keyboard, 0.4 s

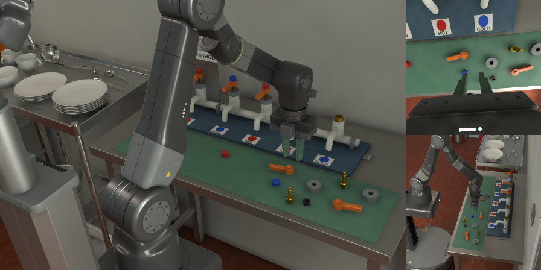R 169 794 1083, -1 100 0, 83 1 -56, 26. Base. Camera 894, -5 55 83, 100 9 0

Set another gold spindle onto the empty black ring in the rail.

> a16 f14 s65
